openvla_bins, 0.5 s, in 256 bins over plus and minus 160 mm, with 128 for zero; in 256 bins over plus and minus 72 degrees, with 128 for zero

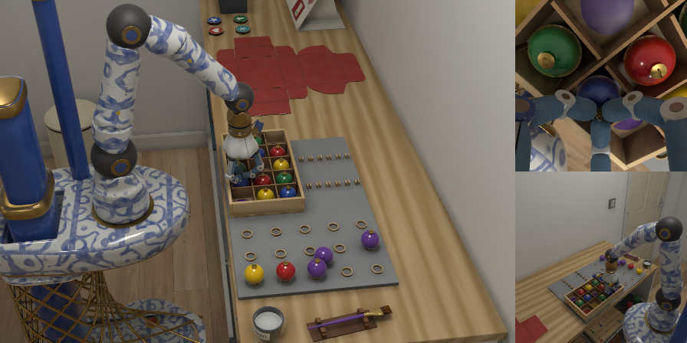R -44 17 1770, 0 78 62, 47 55 -69, 6, tips 0 -13 132, 9 5 133, -9 5 133. Base. Camera 1191, 0 -78 -63

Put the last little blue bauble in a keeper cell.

128 129 129 128 128 128 23 128 122 130 135 132 131 121 132 131 128 128 128
